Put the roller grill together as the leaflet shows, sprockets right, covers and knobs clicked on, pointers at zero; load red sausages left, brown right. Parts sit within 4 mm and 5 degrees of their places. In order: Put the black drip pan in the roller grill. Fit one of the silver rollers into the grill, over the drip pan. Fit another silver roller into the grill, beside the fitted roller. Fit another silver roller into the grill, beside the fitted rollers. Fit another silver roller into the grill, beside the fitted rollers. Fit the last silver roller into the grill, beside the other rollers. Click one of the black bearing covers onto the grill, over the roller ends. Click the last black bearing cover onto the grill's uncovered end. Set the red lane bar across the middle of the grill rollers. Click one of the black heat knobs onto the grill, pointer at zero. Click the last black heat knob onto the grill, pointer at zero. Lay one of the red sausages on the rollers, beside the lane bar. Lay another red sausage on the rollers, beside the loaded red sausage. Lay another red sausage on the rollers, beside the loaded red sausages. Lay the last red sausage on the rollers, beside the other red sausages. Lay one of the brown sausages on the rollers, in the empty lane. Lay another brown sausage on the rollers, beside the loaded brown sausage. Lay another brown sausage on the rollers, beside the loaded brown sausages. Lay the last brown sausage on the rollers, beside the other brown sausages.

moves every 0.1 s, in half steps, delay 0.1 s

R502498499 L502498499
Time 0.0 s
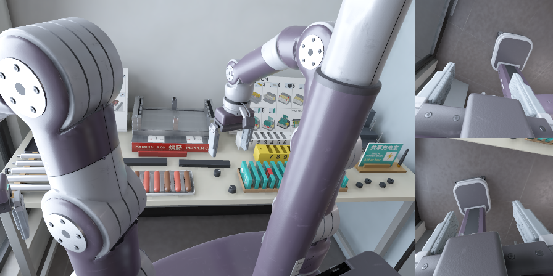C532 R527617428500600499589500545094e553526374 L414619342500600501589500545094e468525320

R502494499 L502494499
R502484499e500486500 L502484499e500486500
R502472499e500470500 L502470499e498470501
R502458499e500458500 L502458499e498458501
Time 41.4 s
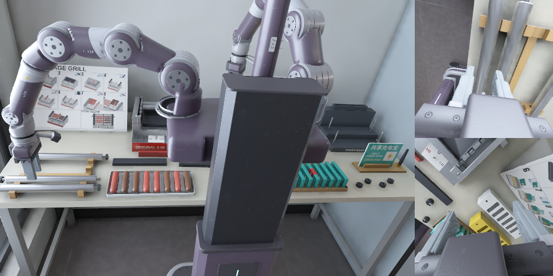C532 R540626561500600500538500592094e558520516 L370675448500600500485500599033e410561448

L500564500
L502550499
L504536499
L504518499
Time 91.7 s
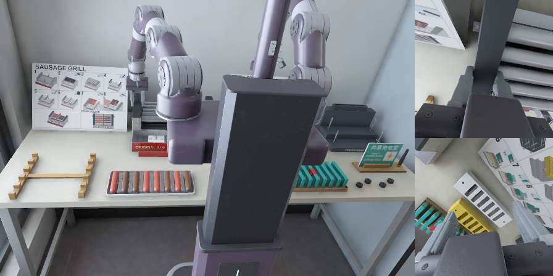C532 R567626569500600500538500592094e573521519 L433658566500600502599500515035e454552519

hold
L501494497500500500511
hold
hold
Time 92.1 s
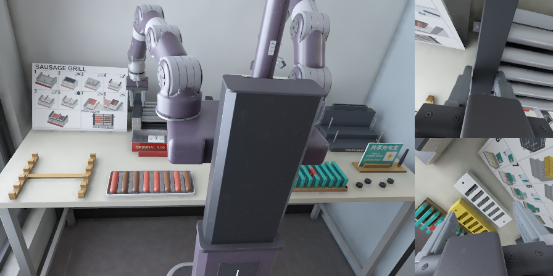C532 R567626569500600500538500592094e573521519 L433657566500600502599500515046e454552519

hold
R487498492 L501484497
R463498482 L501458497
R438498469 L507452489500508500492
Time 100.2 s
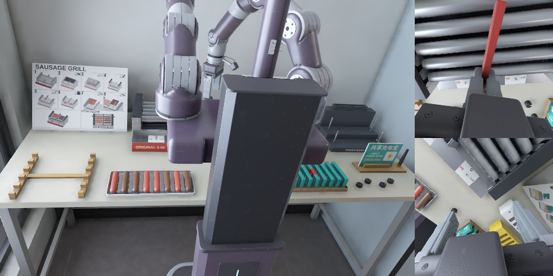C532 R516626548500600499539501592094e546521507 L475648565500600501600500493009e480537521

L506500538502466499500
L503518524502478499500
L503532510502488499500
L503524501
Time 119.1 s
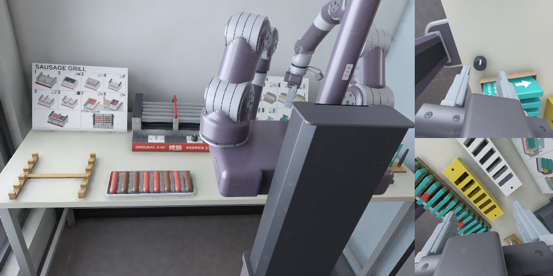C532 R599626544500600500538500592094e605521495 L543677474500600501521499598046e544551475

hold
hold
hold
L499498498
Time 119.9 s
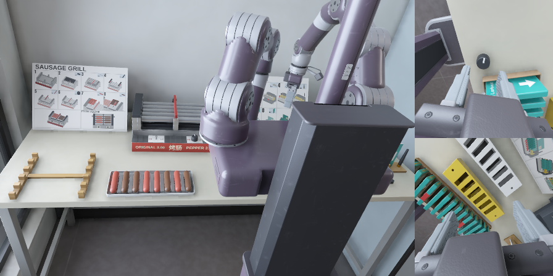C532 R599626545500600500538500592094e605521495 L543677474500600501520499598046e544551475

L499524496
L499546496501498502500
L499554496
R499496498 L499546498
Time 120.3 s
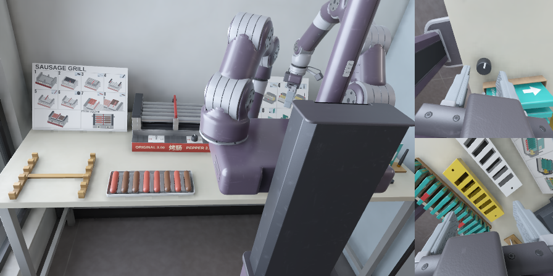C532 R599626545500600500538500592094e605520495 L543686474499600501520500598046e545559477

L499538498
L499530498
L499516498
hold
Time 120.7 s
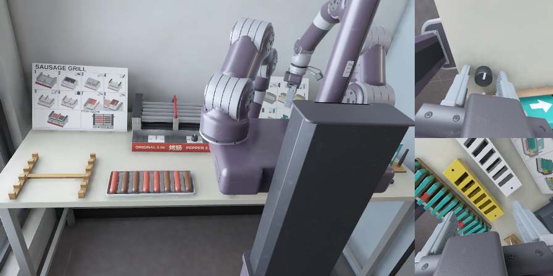C532 R599626544500600500538500592094e605520495 L543692474499600501520499598046e546566478

hold
L499498498502500499460
L499498498500500500460
L499498498500500500460
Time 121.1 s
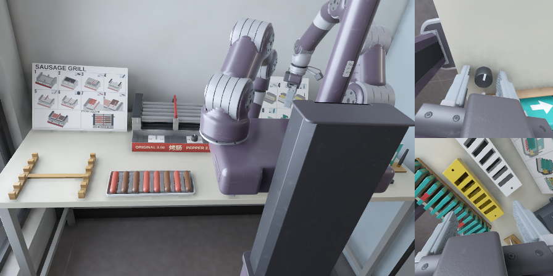C532 R599626544500600500538500592094e605520495 L543692474499600501520499598029e546566478

L499498498500500500490
L499500498500500500490
L499500498500500500490
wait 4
L497498499
hold
hold
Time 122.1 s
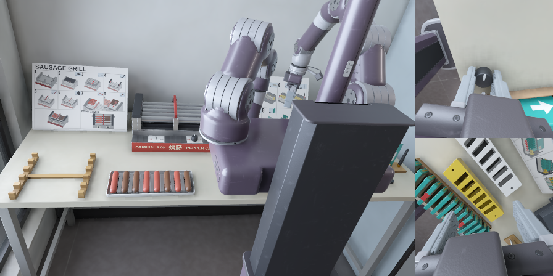C532 R599626545500600500538500592094e605520495 L543692474499600501520499598029e545566478

L499500498
hold
L499494498
L499474498
L494452502499502498500
L474446517500510500500
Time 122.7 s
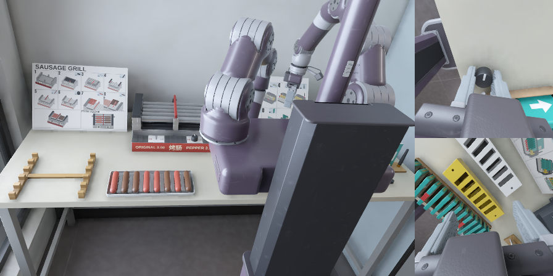C532 R599626545500600500538500592094e605520495 L543689474500600501520499598029e544561478

R499498496 L448452533500522500500
L427458548500530500500
L416462558501534502500
L410462560501536504500
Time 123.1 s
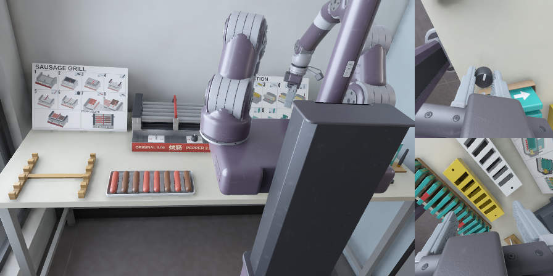C532 R599626544500600500538500592094e605520495 L531679482501600501536498593029e528551482

L414462559501536502500
Re499500498 L414462559501536502500e425468528
Re500504500 L417464557501536502500e429468548
Re500506500 L431472547499530503500e441474546
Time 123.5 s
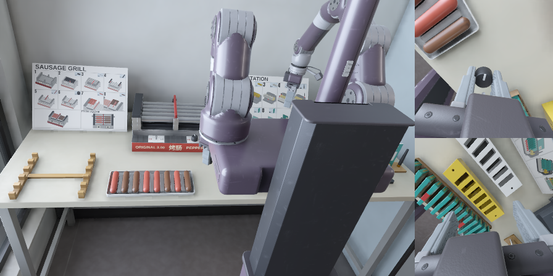C532 R599626544500600500538500592094e605520495 L513671495500600502559498581029e512544488

L447478538499522503500
L453480531501518502500
L457478530501518502500
L460480527500518500500
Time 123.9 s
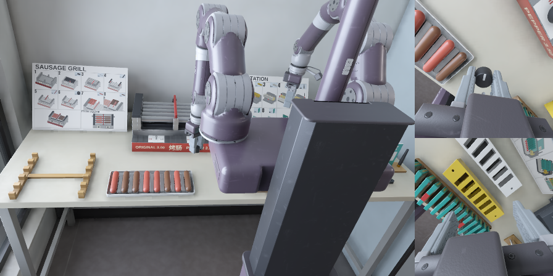C532 R599626544500600500538500592094e605520495 L502667503499600501571499570029e504541489

L462482527500516500500
L464484524500516500500
L463484522501516502500
L457480528501518502500
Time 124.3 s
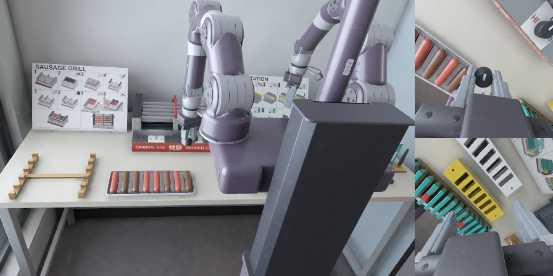C532 R599626544500600500538500592094e605521495 L494663509500600501579499561029e499539489

L437472541501526502500
L421464554500532500500
L415462556500534500500
L416462558501536502500
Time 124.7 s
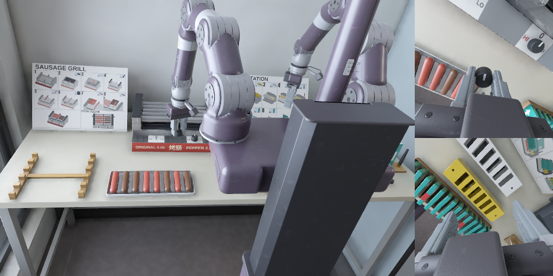C532 R599626544500600500538500592094e605520495 L480657519500600501590499544029e492539487

L416462558501536502500
L422478552501534502500
L436514543501528502500
L457554528501518504500
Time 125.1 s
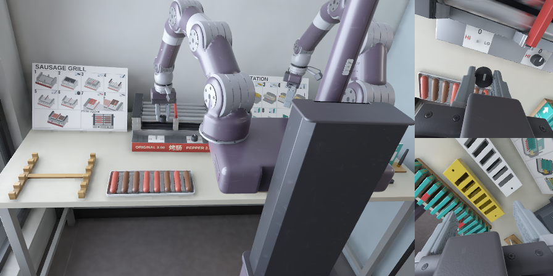C532 R598626544500600500538500592094e605520495 L463652530500600501598500520029e484545489

L480582515
L495588504503502501500
L503574497
L505552494
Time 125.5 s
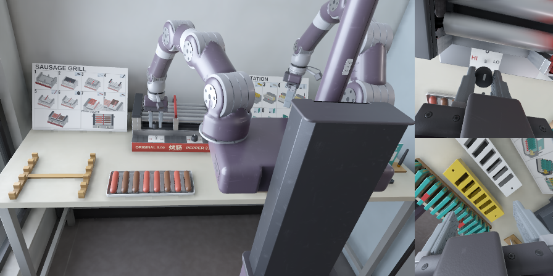C532 R598626544500600500538500592094e605520495 L459668534500600501599500514029e482561492

L503524497
hold
hold
hold
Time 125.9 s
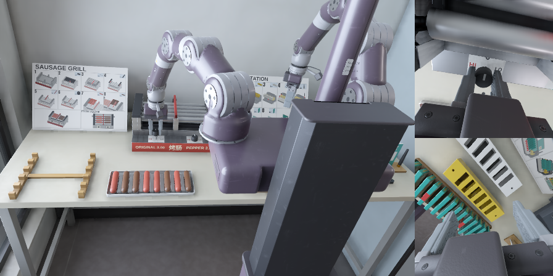C532 R598626544500600500538500592094e605520495 L459673534499600502599501514029e482564492

hold
L504498499
L506496498
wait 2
L501498497
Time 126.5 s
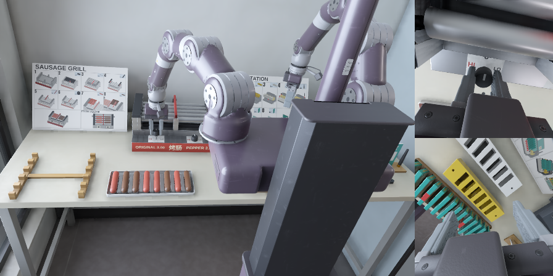C532 R598626544500600500538500592094e605520495 L459673534499600502599501514029e482563492

hold
L501504497
L504516499500498500500
L504524499
L504524499
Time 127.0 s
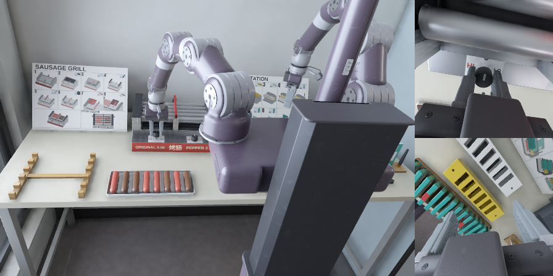C532 R598626544500600500538500592094e605520495 L460676534499600501599500515029e482566492

L501518497
L502508499
hold
hold
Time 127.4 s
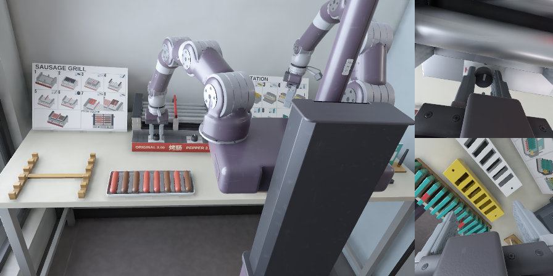C532 R598626544500600500538500592094e605520495 L460679534499600502599500515029e482569493

L501504497
L501510497
L501516497
L501522497
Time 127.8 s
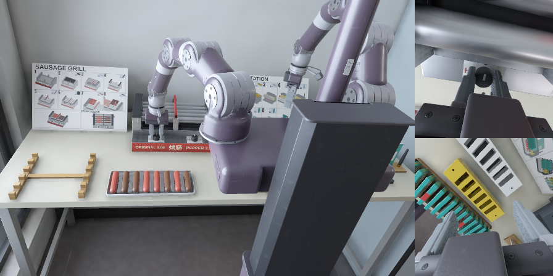C532 R599626544500600500538500592094e605520495 L460679534499600502599501515029e482570493

L501522497
hold
hold
hold
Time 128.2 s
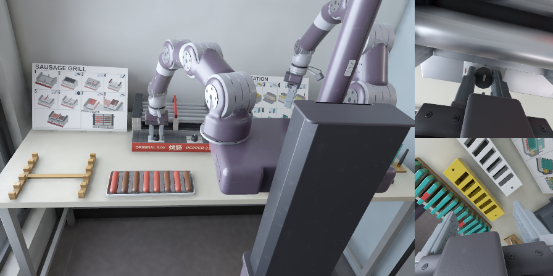C532 R599626544500600500538500592094e605521495 L460680534499600502599501515029e482571493

hold
L501510497
L501504497500500500500
L499498498
L499494498
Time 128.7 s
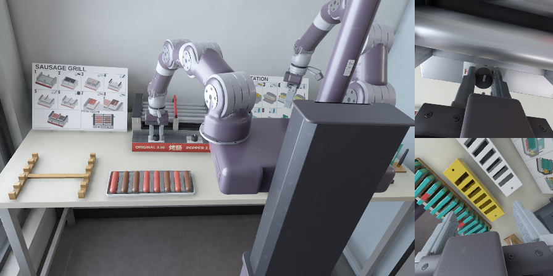C532 R599626544500600500538500592094e605521495 L460680534499600502599501515029e482570493

hold
hold
L500492500501500502510
L502492499501500502508
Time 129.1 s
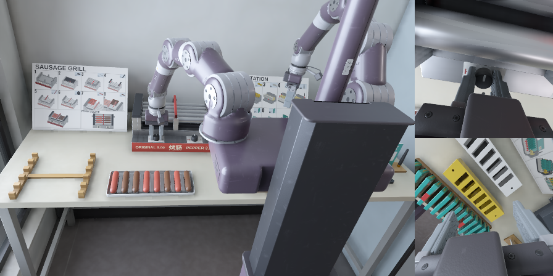C532 R598626544500600500538500592094e605520495 L460680534499600502599501515029e482570493

L501494497500500500500
hold
L501496497
L501472497
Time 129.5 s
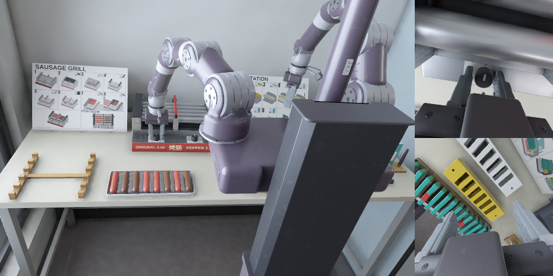C532 R598626544500600500538500592094e605520495 L459679534499600502599501515037e482569493

L501444497
L503416497
L503398495
L502394480
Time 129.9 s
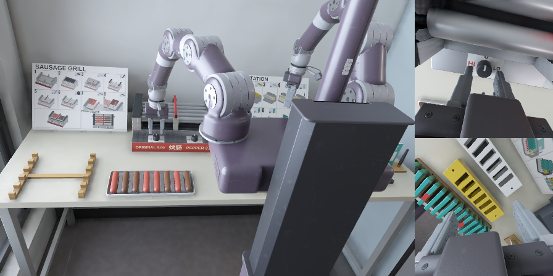C532 R598626544500600500538500592094e605520495 L460666534499600502599501515037e483555491

L502408460
L502450428
L503494403
L502520388
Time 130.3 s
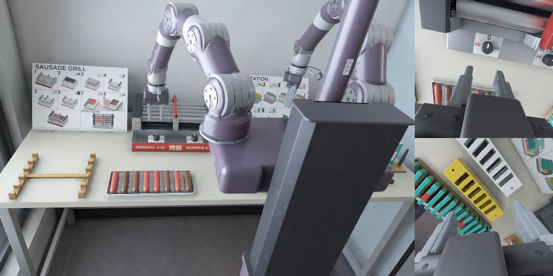C532 R599626544500600500538500592094e605520495 L460652523498600503599501515037e482540483

L502524388497500499500
L504526386
L504526386
L504526386
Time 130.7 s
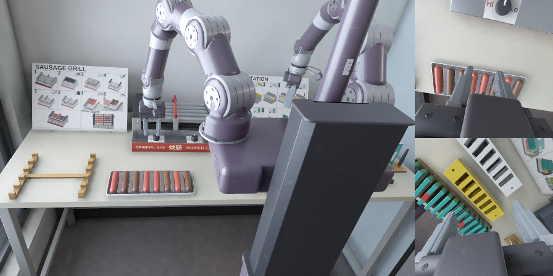C532 R598626544500600500538500592094e605521495 L459658500499600502599501515037e477537475

L502524388498498501500
L502524388
L502526386498500501500
Re501500502 L502526388e479520427
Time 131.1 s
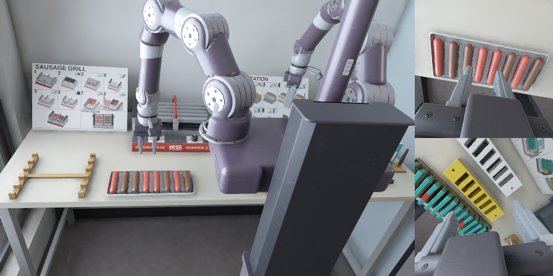C532 R598626544500600500538500592094e605521495 L459663477498600501599501516037e469539465

Re499498503 L504526386e495526409
L500522387
L500522387
L501522389
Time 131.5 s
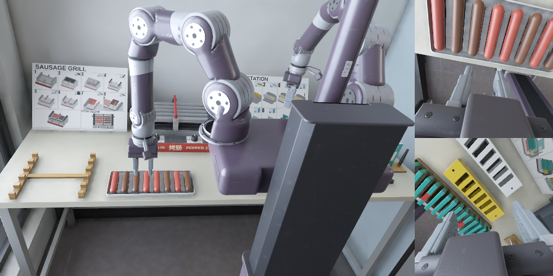C532 R598626544500600500538500592094e605520495 L459670453498600501599501516037e467544446

L499522396
L498518413497498499500
L498512434
L498506461
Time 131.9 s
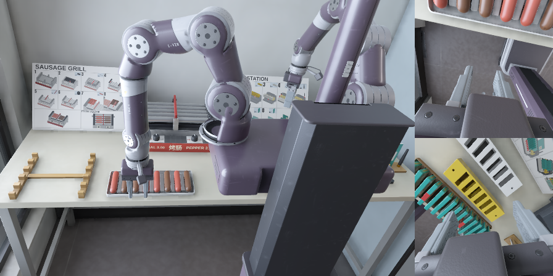C532 R598626544500600500538500592094e605520495 L459674433499600501599500516037e466548430

hold
hold
hold
hold
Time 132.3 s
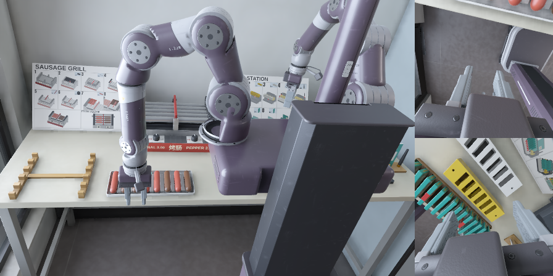C532 R598626544500600500538500592094e605520495 L458675430499600500599501516037e468549429

hold
L499498498
hold
hold
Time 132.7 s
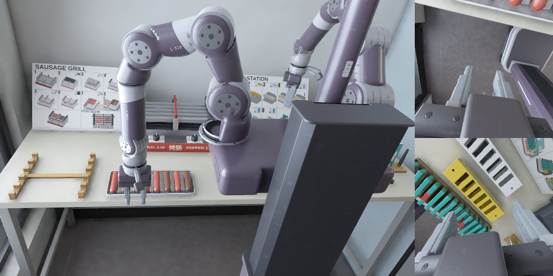C532 R598626544500600500538500592094e605520495 L458675430499600500599501517037e468549429

hold
B503498500
B511493500
B524486499
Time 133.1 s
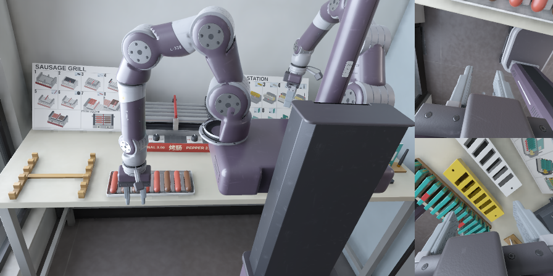C532 R599626545500600500538500592094e606520497 L458675431499600501599501517037e469549431

B536479499
B545474499
B551470498
B554469498
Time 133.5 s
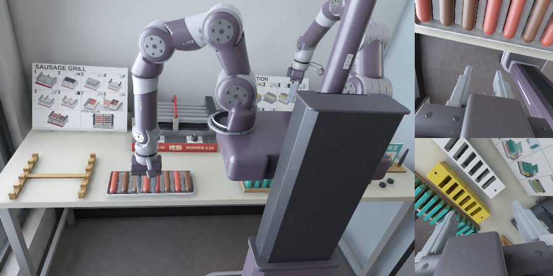C532 R608626565500600500539500592094e614521516 L467675451499600500599501516037e477549450

B553469499
B548472499
B539477499
B529483499
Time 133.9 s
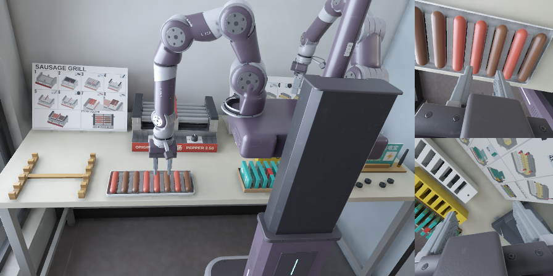C532 R617627587500600500539501592094e623520537 L476675474499600500599501516037e485549471

B518490499
hold
hold
hold
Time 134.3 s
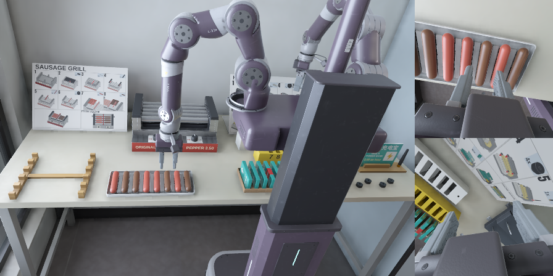C532 R619626591500600500539500592094e625520541 L477675478499600500599501516037e487549476

hold
hold
L503498503
hold
